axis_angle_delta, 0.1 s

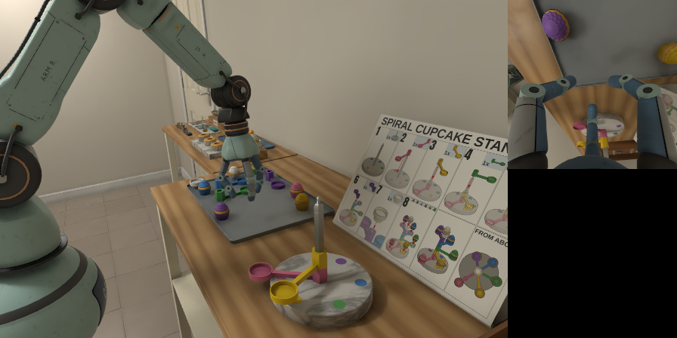R 473 27 983, 2 -13 -99, 78 -62 9, 56, tips 0 -36 146, 31 18 147, -31 18 147. Base. Camera 140 -759 1344, 39 86 -33, 90 -44 -8

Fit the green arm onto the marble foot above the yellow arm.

position: -0.1 5.8 -0.5; rotation: 0.35 0.01 0.94 15.1; gripper: 5.6; thumb: 0.0 0.0 0.0; index: 0.0 0.1 0.0; middle: -0.1 0.1 0.0
base: 0.0 0.0 0.0
